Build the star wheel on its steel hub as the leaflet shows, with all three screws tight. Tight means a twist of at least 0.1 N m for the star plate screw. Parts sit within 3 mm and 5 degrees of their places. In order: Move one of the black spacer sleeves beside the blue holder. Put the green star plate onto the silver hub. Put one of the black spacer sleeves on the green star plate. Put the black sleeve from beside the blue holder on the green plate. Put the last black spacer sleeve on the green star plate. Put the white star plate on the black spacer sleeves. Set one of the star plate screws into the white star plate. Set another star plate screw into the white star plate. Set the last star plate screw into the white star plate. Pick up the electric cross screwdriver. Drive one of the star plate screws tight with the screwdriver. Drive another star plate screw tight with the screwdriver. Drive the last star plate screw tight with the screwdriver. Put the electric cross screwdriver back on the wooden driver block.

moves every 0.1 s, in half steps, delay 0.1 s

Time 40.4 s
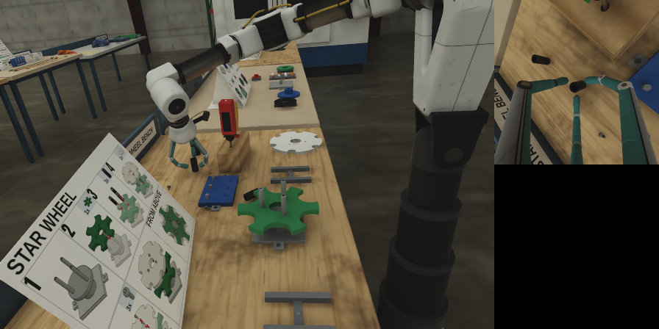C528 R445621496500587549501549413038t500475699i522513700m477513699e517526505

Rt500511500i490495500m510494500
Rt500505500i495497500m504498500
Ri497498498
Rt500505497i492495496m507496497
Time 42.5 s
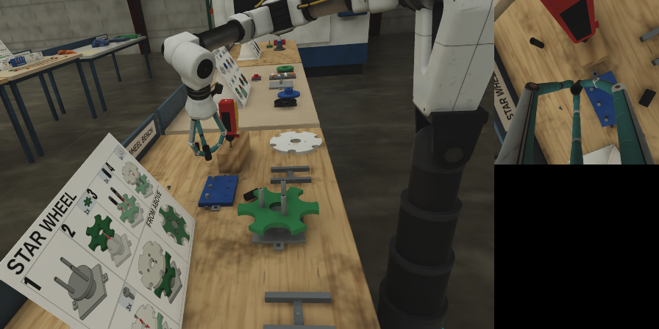C528 R462603476492593535548534419017t500487699i512508699m485508699e524517518

R599466399484422488500
R598466401486422492500
R597468398486422495500
R596468400488420499500
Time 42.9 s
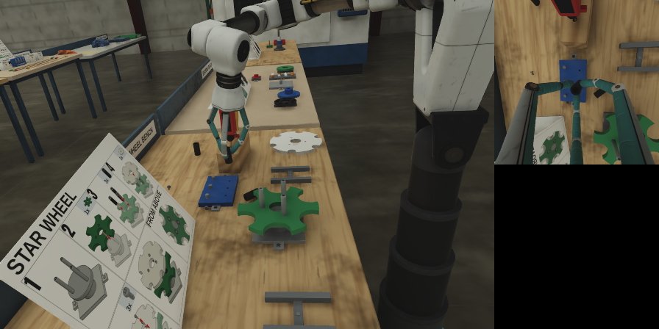C528 R479597458485597520583523449017t500487699i512508699m485508699e527514522

R597468398489420502500
R598468401492420504500e496490499
R598468401492422507500e487484490
R593470405493424510500
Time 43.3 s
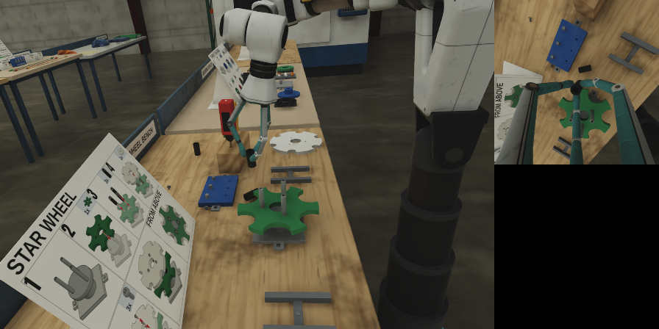C528 R496592439478597504597522492017t500487699i512508699m485508699e527513522

R581478416494434511500
R566488432497446510500
R543506457498466506500
R523520477
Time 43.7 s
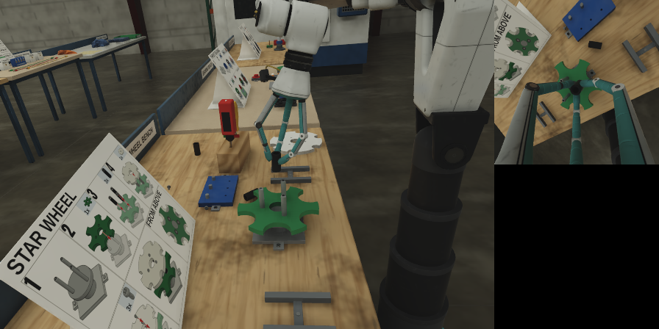C528 R510588423473596491590529532017t500487699i512508699m485508699e523511518

R507520490t500504499m512495496
R502510497
R501502498
hold
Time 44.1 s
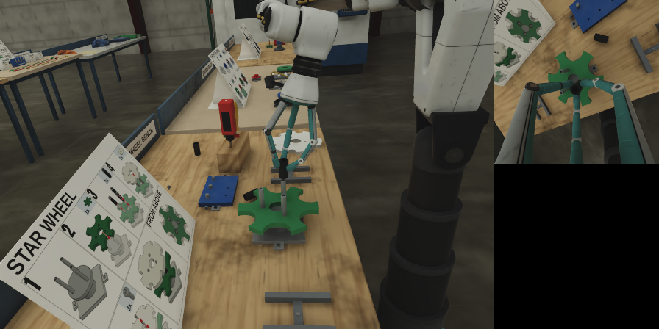C528 R512591421473595488588530538017t500487699i512508699m485509699e522514516

hold
hold
hold
R500506497500500503500
R498514496
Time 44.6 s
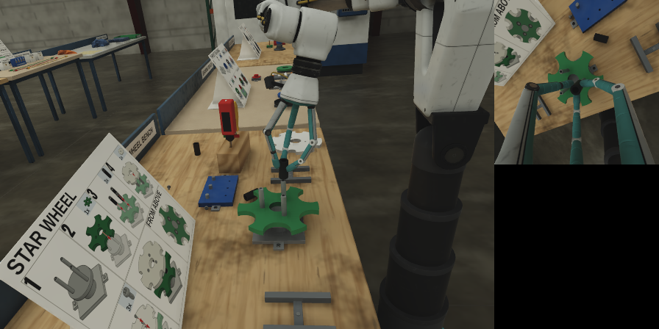C528 R512591421473595488588530538017t500487699i512508699m486509699e522514517

R500524497
R500530497
R502540497
R502548497i490498497
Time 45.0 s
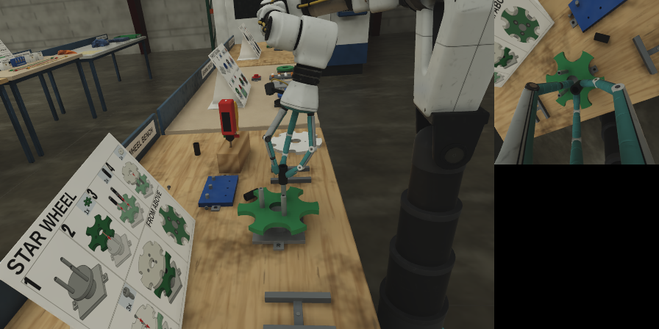C528 R512596421472595488587531538017t500487699i512508699m485509699e522516516

R502552497e509526504
R501550498
R501532498
R502516497
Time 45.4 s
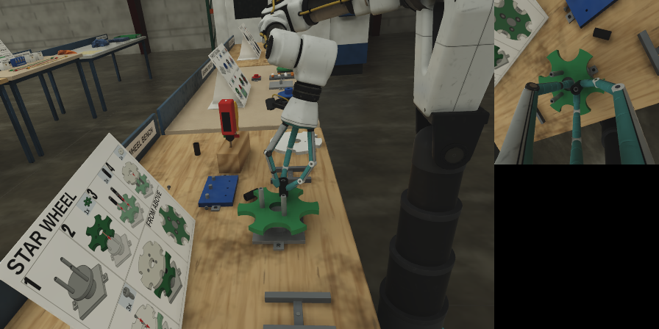C528 R512605421472595488587531538017t500487699i512508699m486509699e523521516

hold
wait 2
Rt500502499i495499499m506497498
Rt500501500i500500501m500500501
Rt500499500i501500500m499500500
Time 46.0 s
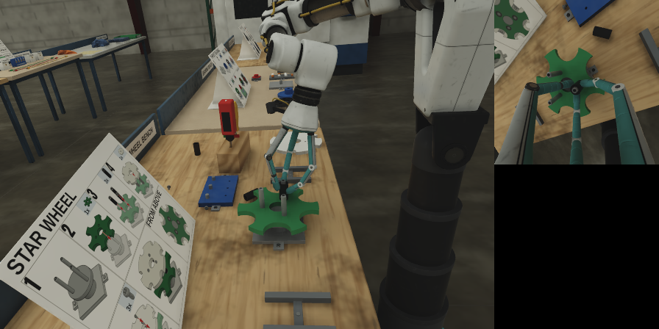C528 R512606421472595488587531538017t500487699i512508699m486509699e524523516

Rt500498500i501501500m499501500
Rt500497500i501501499m498501499
Rt500497500i502502500m498501500
Rt500492500i506504500m494503500
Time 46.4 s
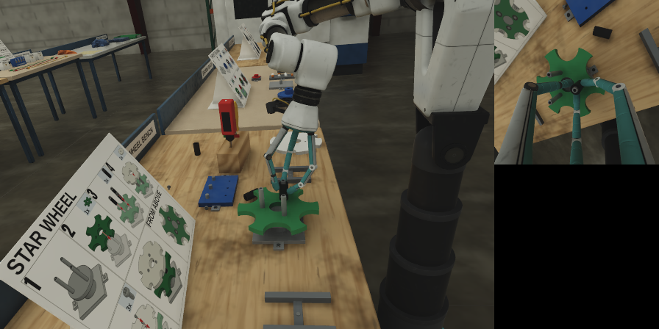C528 R512606421472595488587531538022t500484699i514509700m484510699e523523516

Ri506503500m496502500
hold
hold
hold
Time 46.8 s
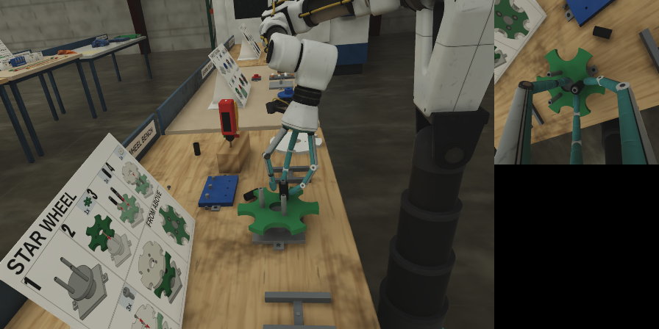C528 R512606421472595488587531538035t500476699i521512699m479512699e523523516

hold
R501480498
R503450502
R496438522493494510500e534448548
R485456556485488524500e593446606
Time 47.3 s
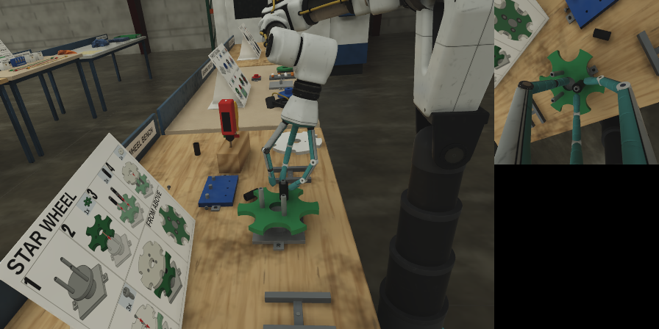C528 R512601421471595488587531538035t500476699i521512699m479512699e523521516

R473480588475482536500e668458653
R467500606472478544500e721478658
R465512609471478548500e746486636
R463534605474480548500
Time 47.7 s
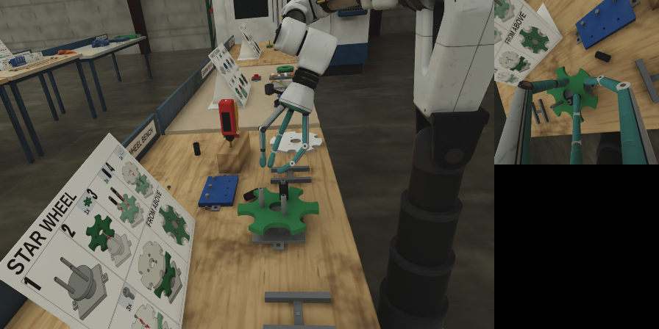C528 R505597435455584471574554540035t500476699i521512699m479512699e546513538

R462564599477482547500
R469584577481486538500
R478586546488490526500e571542509
R485564516493494512500e532546497
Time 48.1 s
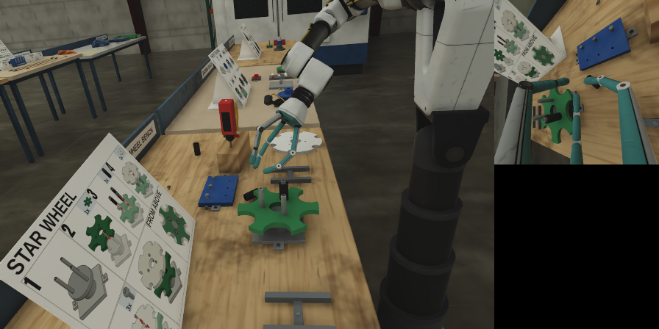C528 R498607451439565455553576538035t500476699i521512699m479512699e579515550

R492536501498498506500e514528498
Re507508500
hold
hold
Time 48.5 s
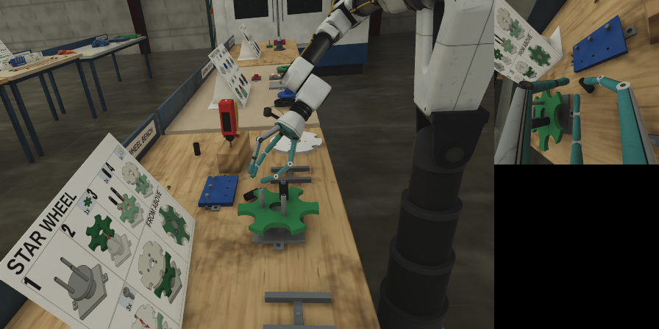C528 R496614452437561453549579537035t500476699i521512699m479512699e582521550

hold
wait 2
R498522493e502520497
R493542490e498542489
R490552487498500499500e500550487
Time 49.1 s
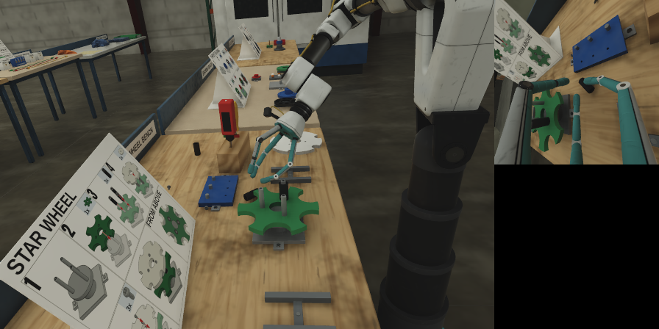C528 R496614452437561453549579537035t500476699i521512699m479512699e582522550

R490544490e501542488
R493534492e504534491
R496526492
hold
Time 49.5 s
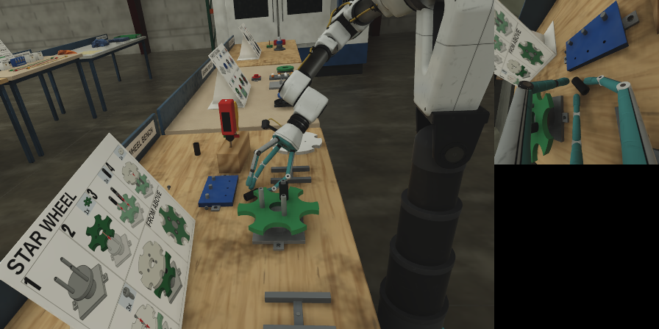C528 R494623450437562452549579537035t500476699i521512699m479512699e581530547

R500506497
hold
hold
hold
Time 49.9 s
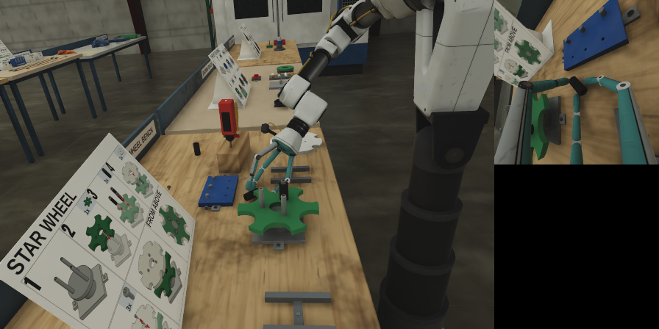C528 R494625450437561452549579537035t500476699i521512699m479512699e581532547

Rt500502500i498499500m502499500
Rt500507500i493496500m507496500
Rt500511500i490494500m510494500
Rt500511500i491495500m510494500
Rt500501499i496498498m504498498
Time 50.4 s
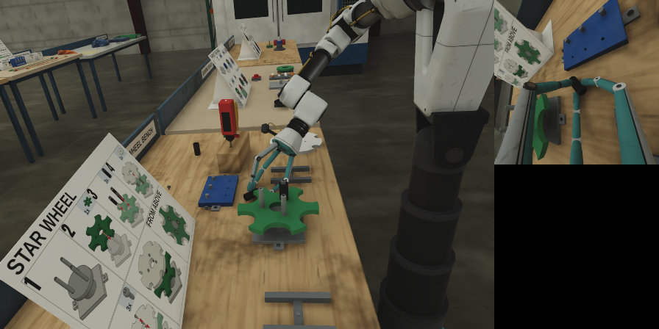C528 R494625450437561452549579537020t500485699i515508700m485508700e581532547

Rt500502498i491496496m509497496
Rm509496496
Ri491497497
hold
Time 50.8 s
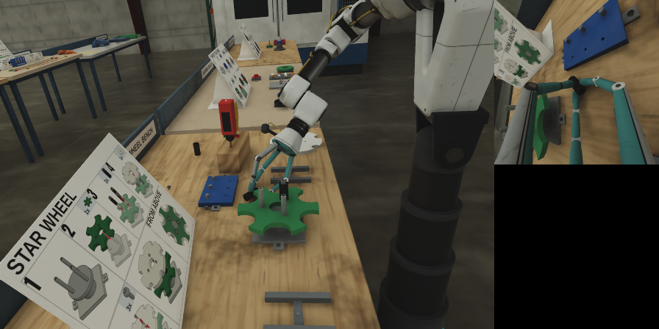C528 R494625450437561452549579537017t500488698i515506699m485506699e581532547

Ri491497497m509498497
hold
hold
R501480498
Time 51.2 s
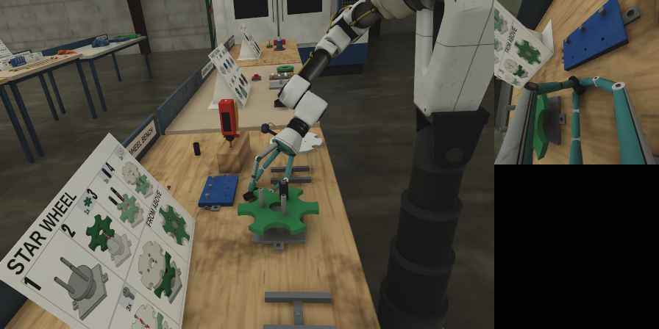C528 R494625450437561452549579537016t500488698i515506699m486506699e581532547

R501462498e517482508
R502450497e523480510
R502454497e524484508
R501466496
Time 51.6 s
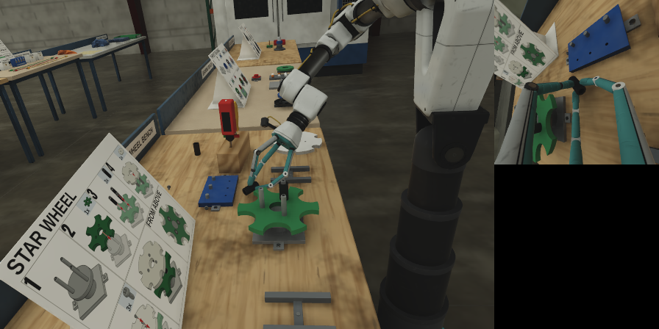C528 R494620450437562453549579537016t500488698i515506699m486506699e583530548

Ri491498497
Rm509499497
hold
hold
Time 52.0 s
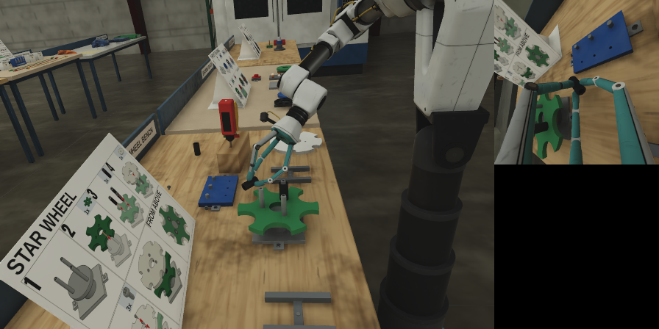C528 R494617450437562452549579537016t500488698i515506699m486506699e585529548

hold
hold
Ri490498497
R502500497
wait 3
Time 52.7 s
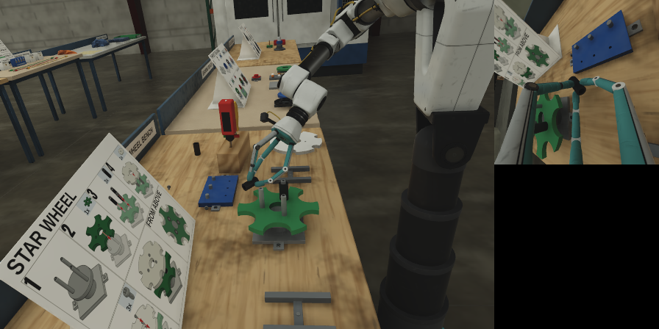C528 R494617450437561452549579537016t500488698i514506699m486506698e585529548

R489466482517488508500
R477436465532474517500
R467408447549460525500
R466400439555452527500i490499497
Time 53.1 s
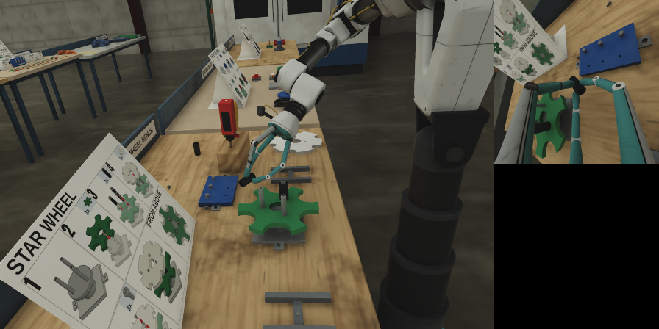C528 R491610447438563454541577550016t500488698i514506699m486507698e582528548

R468400436559448528500
R471406435559446528500e406462481
R476416436558446526500m509498497e402460473
R482426438558444526500i491498497e403454469
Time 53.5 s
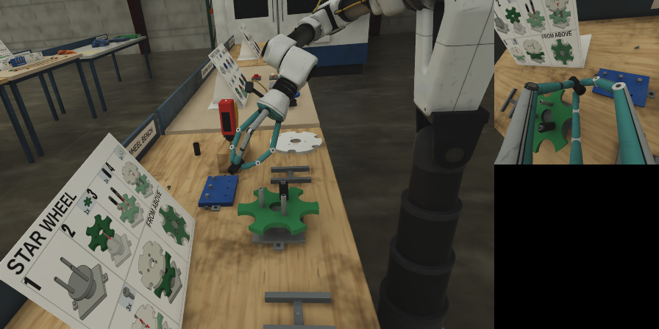C528 R485594436441569458508557582016t500488698i514506699m485507698e567524545

R489438439556444525500e407454464
R496450439556442525500
R503462440556442522500
R509474442556442522500
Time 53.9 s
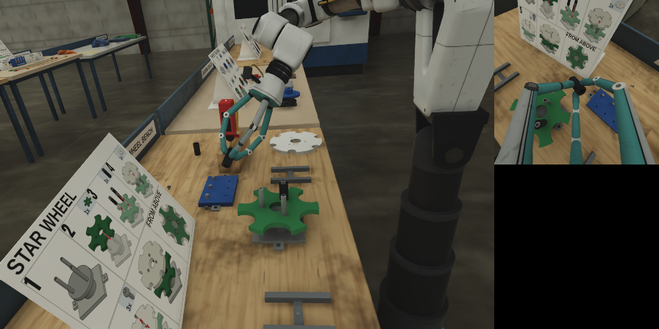C528 R483584426443573463470524592016t500488698i514506699m485507698e548516539

R518486443554440521500
R524494445553440520500
R530498450554438518500e431450442
R536500452552438517500e434448438
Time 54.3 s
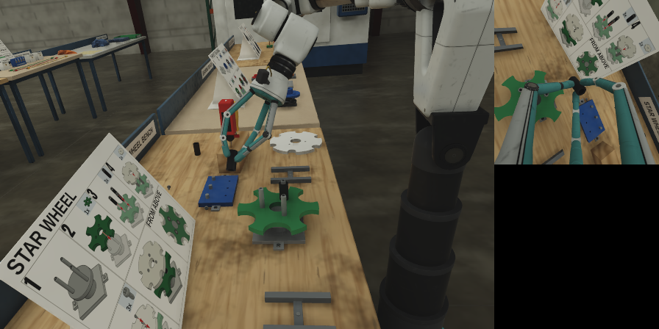C528 R486582417447578467438490577016t500488698i514506699m485507698e533509528

R542502454552436517500e435444433
R549506459551436516500e442446428
R557508465552436514500
R566510470550436513500
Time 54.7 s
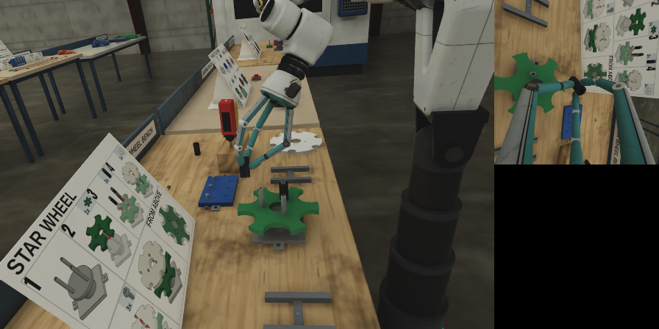C528 R494583410450582473417462540016t500488698i514506699m485507698e520500515

R573512473549434512500m509499498
R574512476546436509500
R566514480541442509500
R555518484534452505500
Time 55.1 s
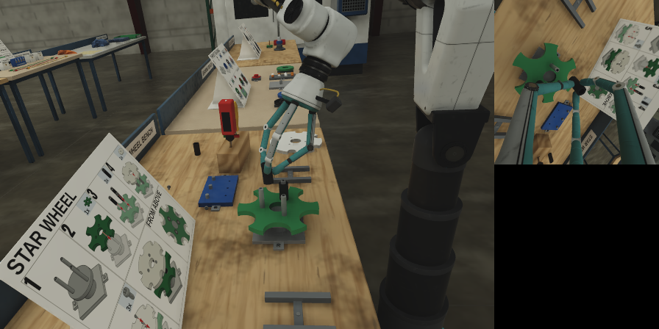C528 R506586406453586478413451493017t500488698i514506699m485507699e511491500

R536526489522470504500m510498497
R521530496512484501500
R510524497
hold
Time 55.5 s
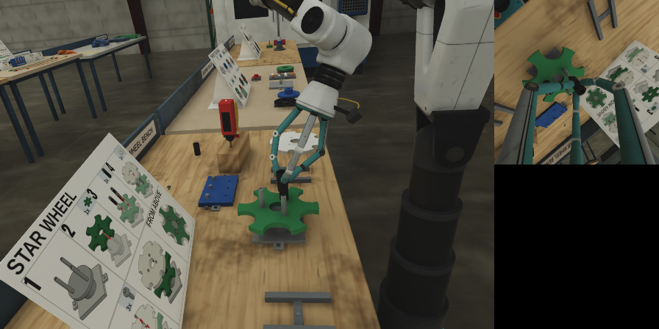C528 R512591405455587481418451471017t500488698i514506699m485507699e507489490

hold
hold
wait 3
R502506497500500503500
R504514498
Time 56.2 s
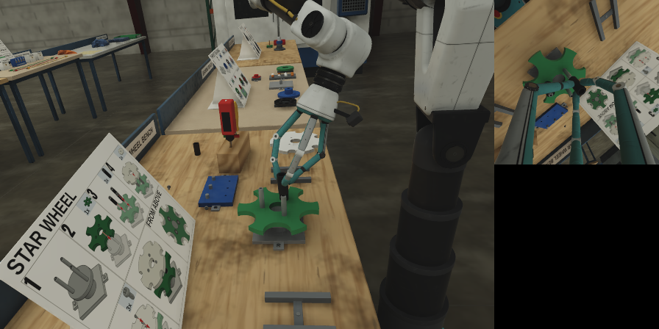C528 R512592405455587481418451471017t500488698i514506699m485507699e506491489

R504524498
R504530498
R502542497
R502548497
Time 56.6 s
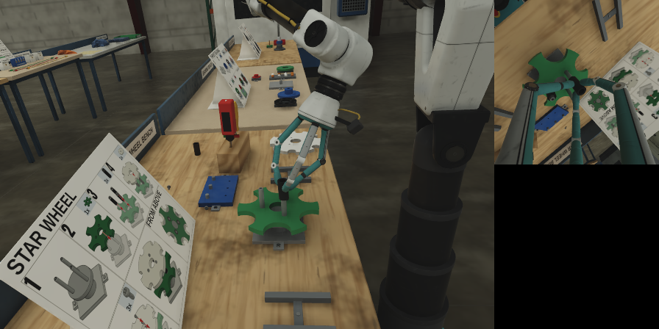C528 R512596405454587481418450471016t500488698i514506699m485507699e506494488

R502552497
R501548498
R501532498
hold
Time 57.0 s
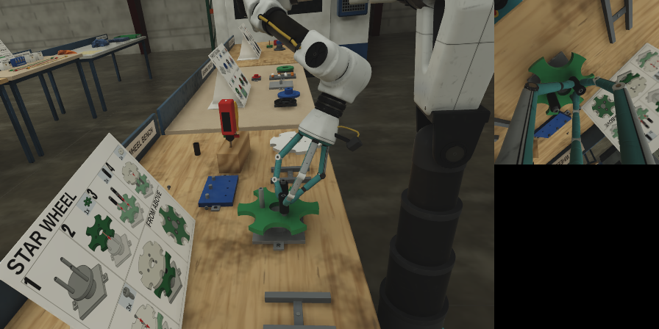C528 R512605405454587481418451471016t500488698i514506699m485507699e505501487

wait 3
Ri495499499m505499499
Rt500501500i499500500m500500501
Rt500499500i501501500m499501500
Rt500498500i501501500m499501500
Rt500497500i502501500m498501499
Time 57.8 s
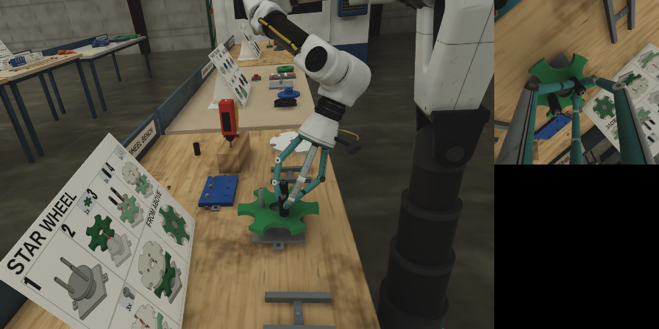C528 R512606405454587481418450471018t500488698i515506699m484507699e505503487

Rt500497500i502502500m498502500
Rt500490501i507505500m493505500
Rt500489501i506505500
Rt500491501i505504500m496504500
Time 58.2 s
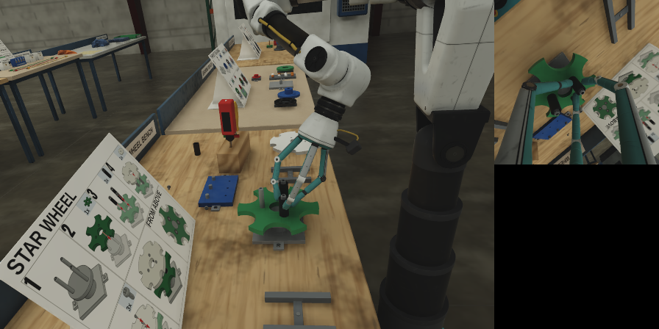C528 R512606405454587481418450471027t500482698i519509699m481510699e505503487

Rt500496501
hold
Ri500501500
R504480498
R504448501500502500500
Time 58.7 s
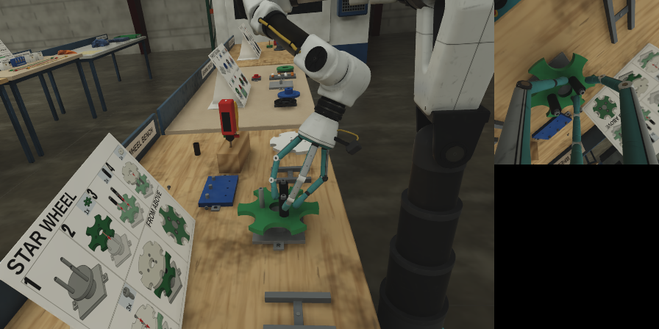C528 R512606405454587481418450471041t500473699i524513699m477513699e505503487

R483420509496512499500
R446408522486530495500
R409408534479548491500
R384410540474560488500
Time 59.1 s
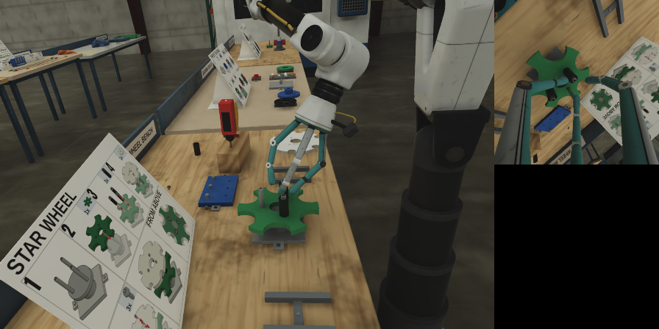C528 R509595407454587482416451478041t500473699i523513699m477513699e507494492

R375414546471566488500
R371418550471568488500
R372426559470570490500
R376432571472574491500e549490565
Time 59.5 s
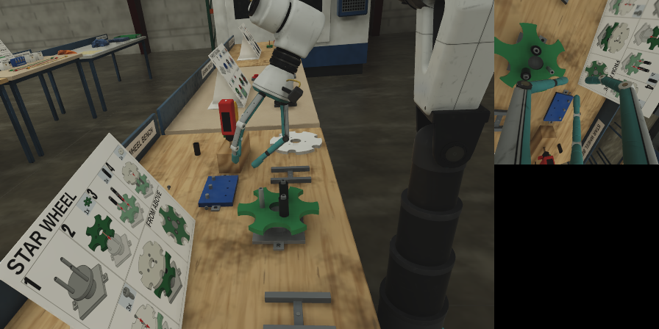C528 R488580415454588485412457519041t500473699i523513699m477513699e517488509

R384442583470576493500e546500558
R393452595469578494500e546502552
R403464605470578497500
R411474613471580498500
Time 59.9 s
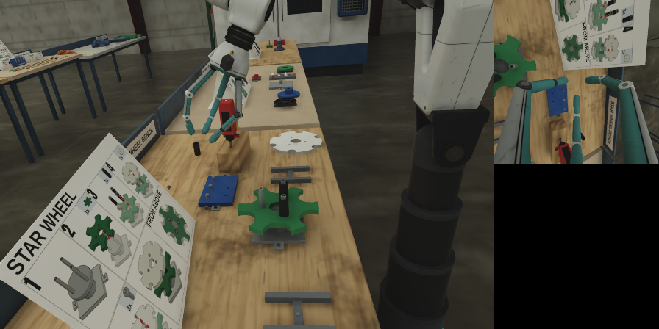C528 R466570430453588491429469564041t500473699i523513699m477514699e525487519

R421484621473580499500
R429492627472580501500
R437502633470578503500
R444508636466576505500
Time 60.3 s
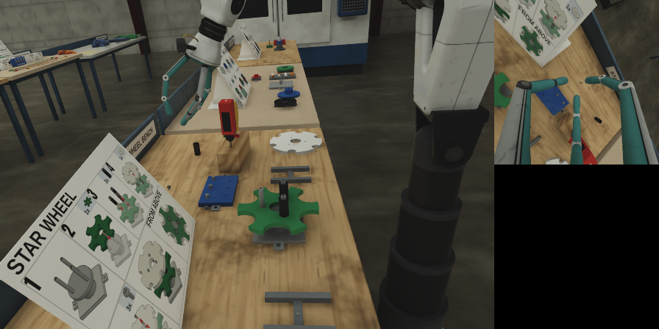C528 R451567452452588498468485594041t500473699i523513699m477514699e532490527

R456520637465576503500e558528546
R466530637462574504500
R479542637458572503500
R488550639455570503500
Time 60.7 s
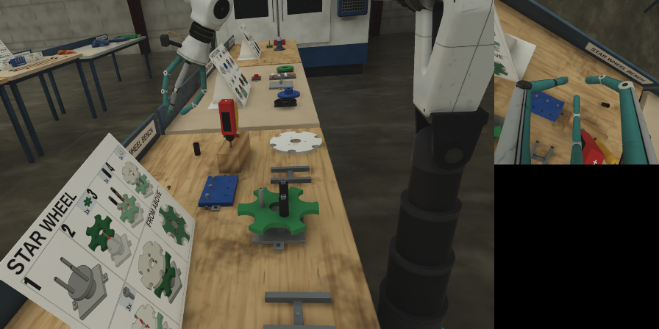C528 R442570477451587502515506599041t500473699i523513699m477514699e542495535

R503564638453568499500
R514576636450566497500e578546539
R524584634448562496500e579542535
R530588633446560494500
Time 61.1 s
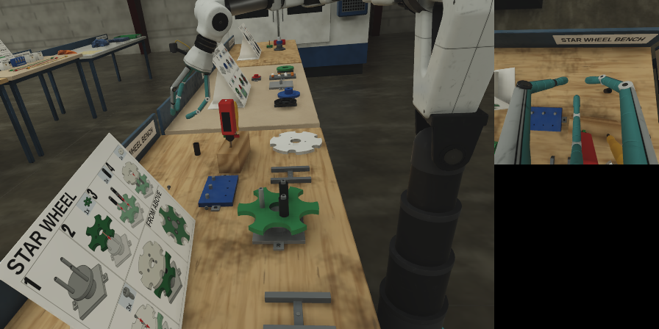C528 R441581501452587497553532578041t500473699i523513699m477514699e555504543

R533592625450556492500
R527590613453552492500
R517586583465540493500
R505580546478524496500
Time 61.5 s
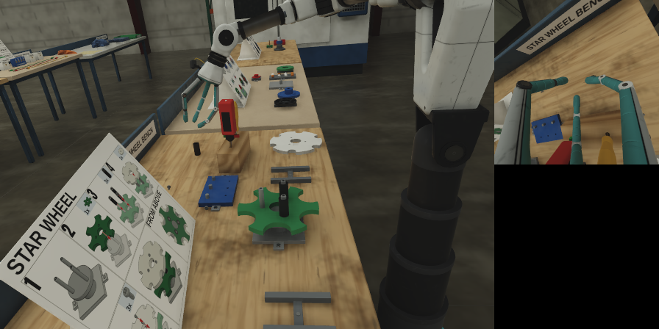C528 R446597523453587487577548542041t500473699i523514699m477514699e566511547

R498562513
R496534499
hold
hold
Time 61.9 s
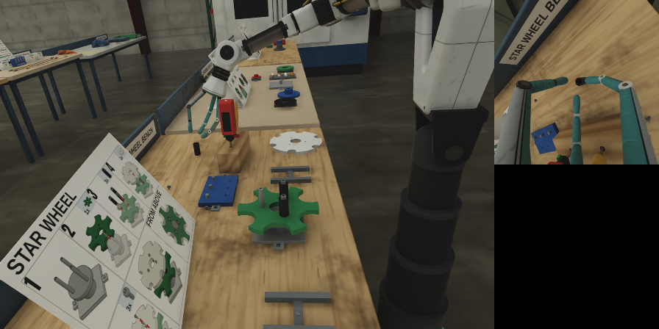C528 R447609530453587483582550529041t500473699i523514699m477514699e565517546

hold
hold
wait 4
R501494496
hold
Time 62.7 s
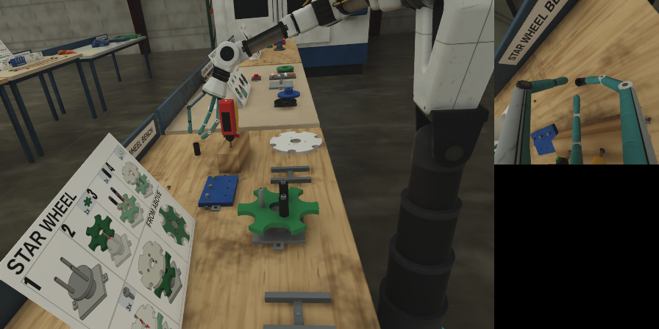C528 R447610530453587483582550529041t500473699i523514699m477514699e565517546

hold
hold
R498516493500502500500e492522497
R492536491
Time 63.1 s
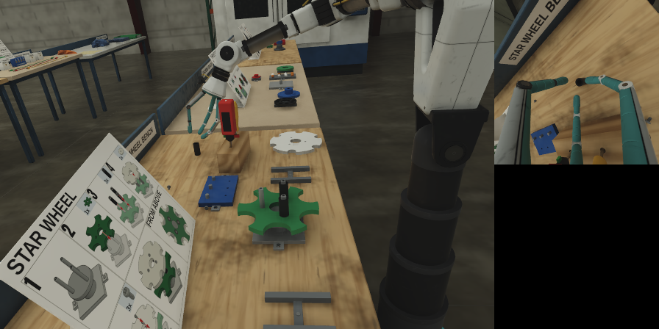C528 R446609529453587483582550529041t500473699i523514699m477514699e565517546

R490548490
R490542493
R492536494
R495532494
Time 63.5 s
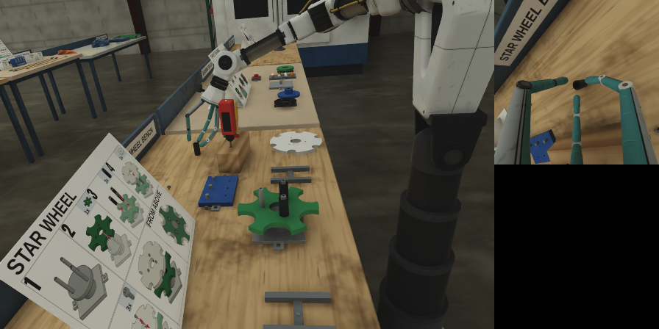C528 R444617528453587483582550528041t500473699i523514699m477514699e562521545

R498520496
R501508496
hold
hold
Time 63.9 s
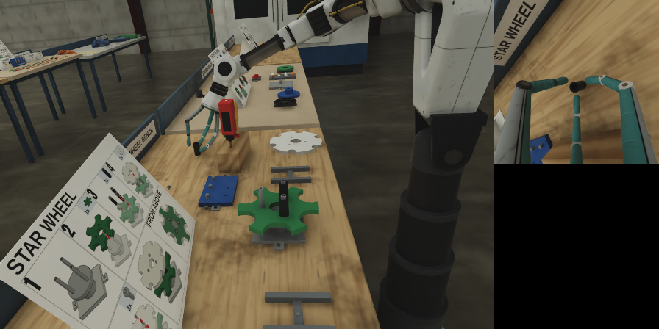C528 R444621528453587484582550528041t500473699i523514699m477514699e561524543

Rt500503500i498499500m501499500
Rt500508500i493496500m506496500
Rt500512500i490494500m509495500
Rt500511500i490494500m509495500
Rt500505500i496498500m503498500
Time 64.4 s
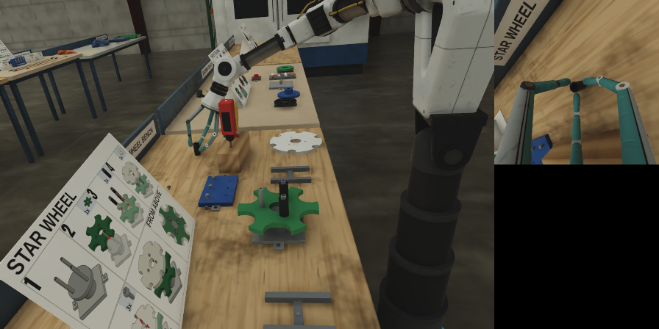C528 R444621528453587484582550528027t500481699i517510699m482510699e561524543

Rt500501500i499500500
Rt500505498i494497498m505497498
Rt500509497i489493496m511494497
Rm510494497
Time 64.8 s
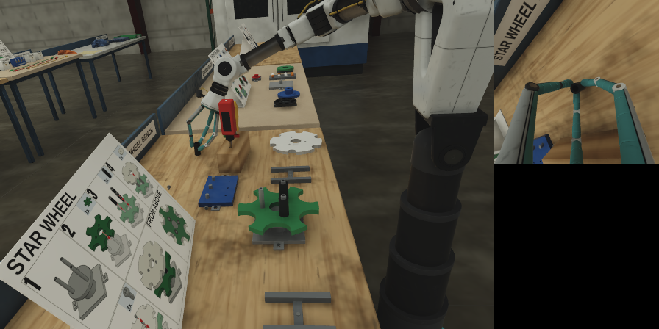C528 R444621528453587484582550528020t500485700i514509700m485509699e561524543

hold
Rt500507498m509495497
hold
Rm509496497
hold
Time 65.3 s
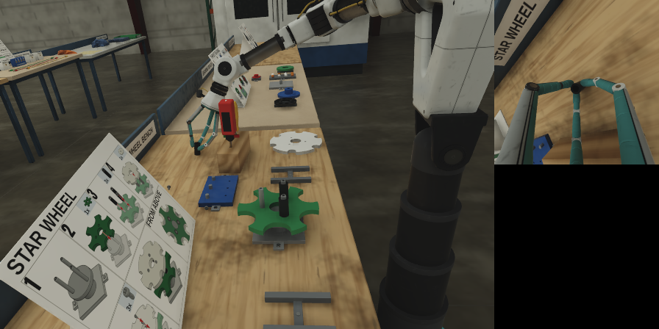C528 R444621528453587484582550528017t500487699i514508699m486508699e561524543

R501492496
R501468496
R499440492
R493422467501498498500
